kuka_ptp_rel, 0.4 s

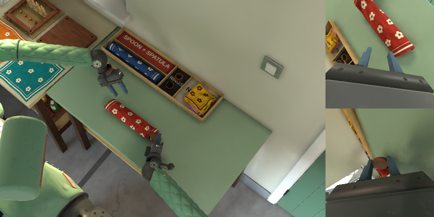R joints 41 49 -88 125 -21 -47 0, 603 -52 40, 76 49 -43, -45 -7 -89, 39. L joints 56 61 -76 114 92 -56 77, 656 221 103, 1 -55 -84, -55 70 -46, 46. Torso joints 734. Base. Camera 16 -562 1809, 36 30 -88, 64 -77 0

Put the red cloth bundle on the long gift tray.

R: PTP_REL {A1 -0.09, A2 -0.03, A3 0.00, A4 -0.11, A5 -0.14, A6 0.07, A7 0.07}
R: GRIP(30.0)
L: PTP_REL {A1 1.85, A2 -2.14, A3 -1.33, A4 0.90, A5 -3.69, A6 -4.62, A7 -9.92}
L: GRIP(55.3)
SET_torso({t1 1.2})
